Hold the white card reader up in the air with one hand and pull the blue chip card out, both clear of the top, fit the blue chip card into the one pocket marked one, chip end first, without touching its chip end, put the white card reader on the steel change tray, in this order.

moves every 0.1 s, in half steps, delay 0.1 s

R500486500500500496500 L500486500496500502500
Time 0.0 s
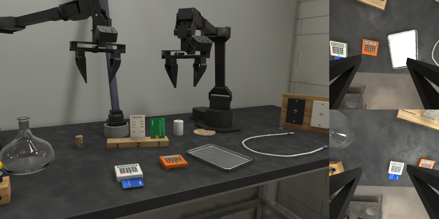C513 R454525442498600500591501541066 L519529456501600501591499541066

R506504490500502496500
R519532475501504497500
R535562457502508499500
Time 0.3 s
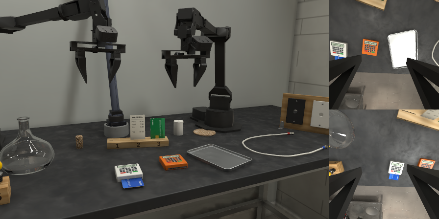C513 R454525442499600500591501541066 L519529456501600501591499541066

R545584441504510498500
R553590435503512496500
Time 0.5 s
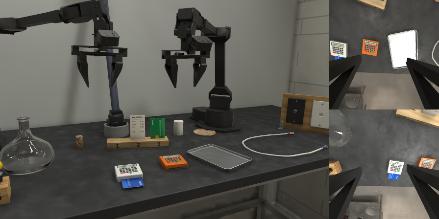C513 R456529440499600501592501540066 L519529456501600501591499541066

R559588434504512494500
R560586436502512495500
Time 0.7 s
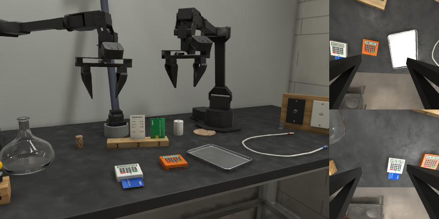C513 R460537435499600502593500537066 L519529456501600501591499541066

R560584436501512493500
R560580436501512493500
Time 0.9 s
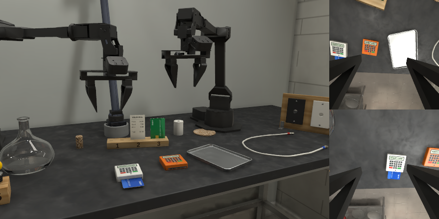C513 R464545430499600503594500534066 L519529456501600501591499541066

R561578433503512492500
R558578432503512492500
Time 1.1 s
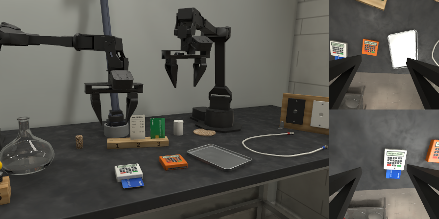C513 R469553425499600503595500531066 L519529456501600501591499541066

R557578429501512493500
R553570435501510493500
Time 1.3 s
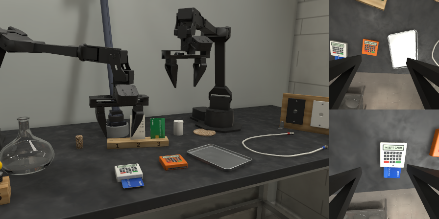C513 R473561420500600504596499528066 L519529456501600501591499541066

R547558444501508493500
R536536463
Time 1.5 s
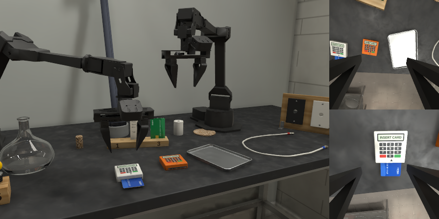C513 R476568414500600505597499524066 L519529456501600501591499541066

R525512477499504494500
hold
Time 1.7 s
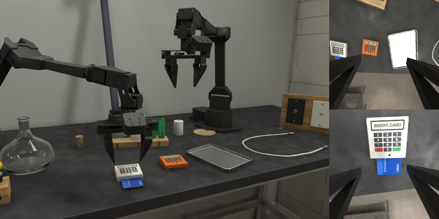C513 R479574411501600505597498523066 L519529456501600501591499541066

hold
R512486497
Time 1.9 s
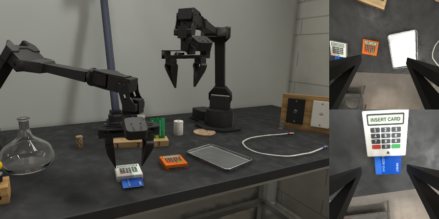C513 R480575410501600505597498522066 L519529456501600501591499541066

R513506500
R515530504500504496500
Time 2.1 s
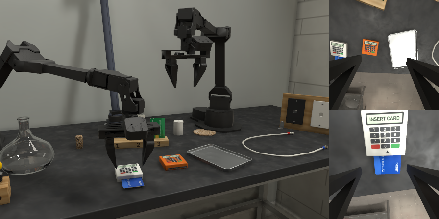C513 R480575410501600505598498522066 L519529456501600501591499541066

R516548506
R512556507498504496500
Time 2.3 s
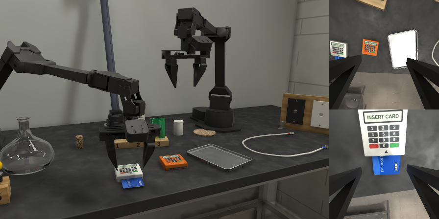C513 R481577409502600505598497521066 L519529456501600501591499541066

R510546506
R507530505
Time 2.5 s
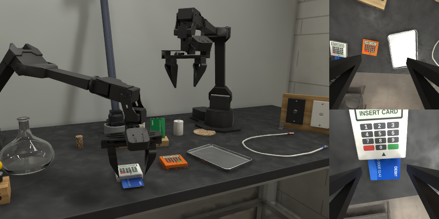C513 R482583410502600505598497520066 L519529456501600501591499541066

R505514502
hold
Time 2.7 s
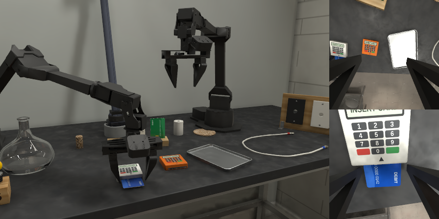C513 R482586410502600505598497520066 L519529456501600501591499541066

R504498500499500498474
hold
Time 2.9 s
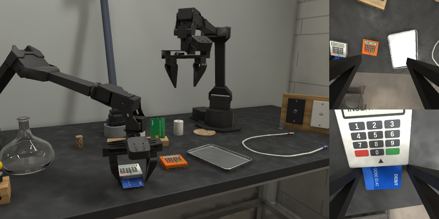C513 R482587410503600505598497520066 L519529456501600501591499541066

hold
hold
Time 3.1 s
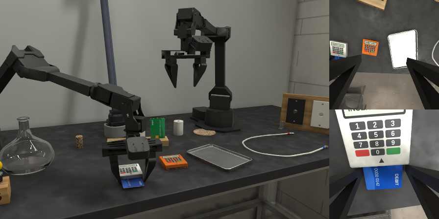C513 R482587410502600505598497518058 L519529456501600501591499541066

hold
hold
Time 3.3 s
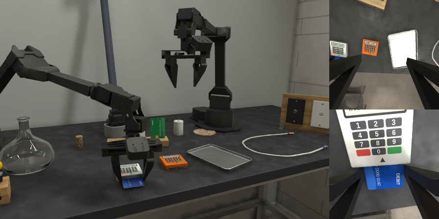C513 R482587410502600505598497519053 L519529456501600501591499541066

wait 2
R510472502502500481500 L490484498493500508500
R513450500504500467500 L481482498491498513500
R515440499509500449500 L472482493487498519500
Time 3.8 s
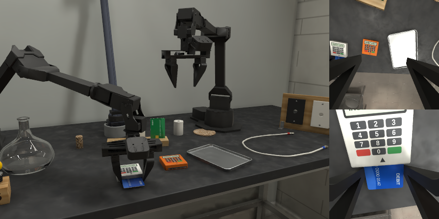C513 R482587410503600505598496519053 L518529456500600501591499541066

R515432499513500439500 L468482493487498524500
R513426498517502428500 L467480491483498526500
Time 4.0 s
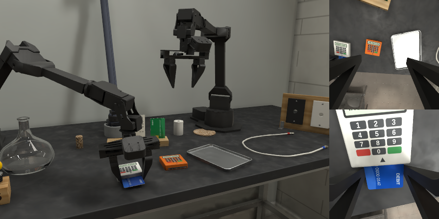C513 R482586410513599508597486519053 L516530455497600500591503541066

R508424494518502423500 L464478490483498526500
R504422489518504421500 L464478489483498526500
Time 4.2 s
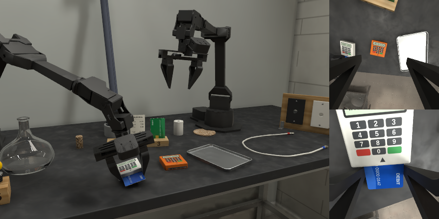C513 R483583411529595513593469520053 L513531454491600498591510541066

R503422488517508423500 L464476489483500526500
R500416491517510430500 L464476489483500526500
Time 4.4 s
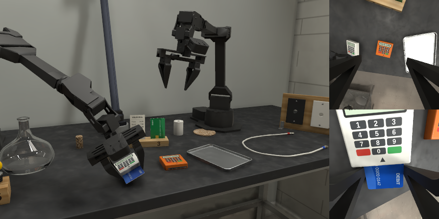C513 R482580411547586519584450520053 L510531453485599495590516541066

R499408494517508439500 L464474489483500526500
R500396496516508450500 L462472489483500526500
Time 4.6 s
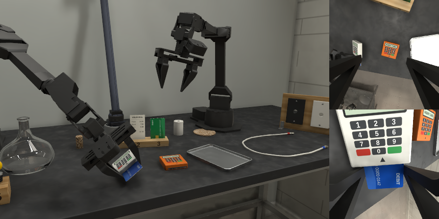C513 R482577410562575523573434517053 L507531452479597492589523541066

R503384496511506459500 L459472493483502526500
R514368511509500467500 L459470493484502527500
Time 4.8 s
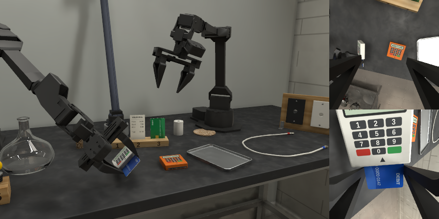C513 R481573410572565525564424513053 L504531451473596489587529540066

R525360526504494471500 L457472494484502527500
R537362545502488477500 L458472491484500527500
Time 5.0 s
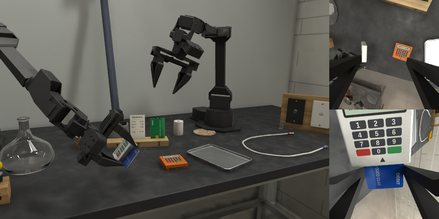C513 R482566410577559526558419510053 L501531450467594487585535539066

R545366556500484482500 L460472490482500527500
R552388568499480489500 L461470492482500527500
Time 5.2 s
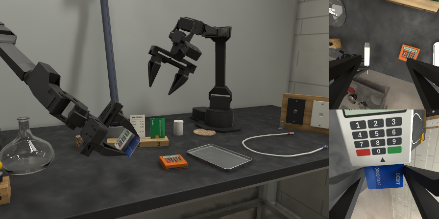C513 R483559413579555529555417509053 L498532449461591484582542538066

R553410570497480495500 L462468494483500526500
R548422563497482495500 L466468494484500523500
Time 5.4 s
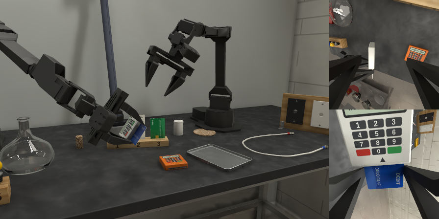C513 R487553418578553533553416510053 L495532447456588481580548537066

R539436550498486496500 L471468496487500519500
R528452531498490496500 L482468500489500514500
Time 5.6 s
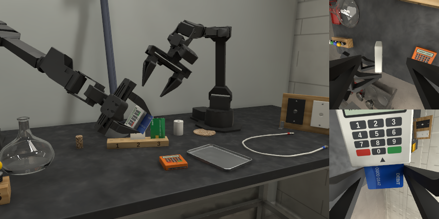C513 R491547423576553537552416513053 L492532446451585479577553536066

L488470503
L494470505
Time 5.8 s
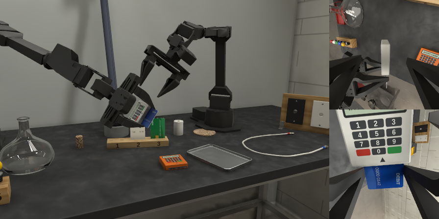C513 R493545427574553540552416515053 L491532446448583478575556535066

hold
hold
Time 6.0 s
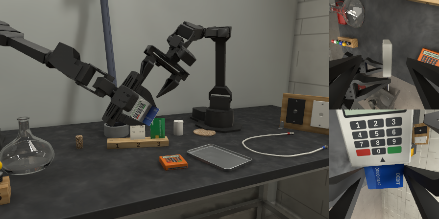C513 R493544427574554540552416516053 L490532446448582477574557535066

L489488505491494504483
L480508505491488504472
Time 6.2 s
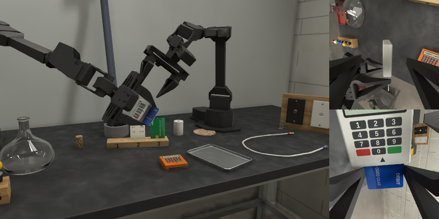C513 R493544427574554540552416516053 L490532446448582477574557535066

L468540502495486503500
L459558497496488502481
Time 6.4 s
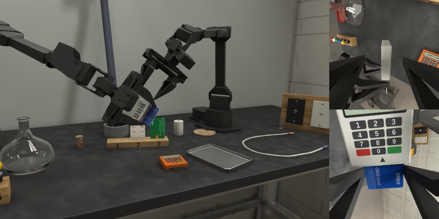C513 R493544427574554540552416516053 L489535446449582474572557538051

L459556489
L464546484497496504500
